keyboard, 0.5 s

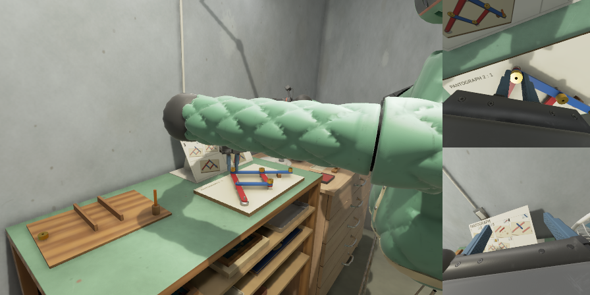R 202 163 1365, -92 7 40, 40 23 89, 110. L 52 407 1097, 1 100 0, 95 -1 30, 23. Camera 1345, 0 28 96, 100 0 0

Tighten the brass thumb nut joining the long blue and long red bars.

L> e60 x23
